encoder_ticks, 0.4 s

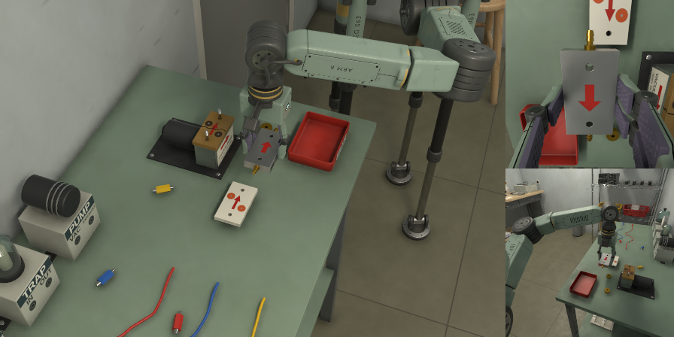R joints -2 108 79 91 72 100 -71, 584 -378 100, 0 0 -100, -38 -93 0, 53. Torso joints 588. Base. Camera 1483 -397 1057, -66 -1 -75, 1 100 -2
2027,3274,2947,3087,2865,3185,1243,53,588,0,0,2048

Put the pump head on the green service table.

1932,3214,2969,3149,2918,3156,1293,46,589,0,0,2048
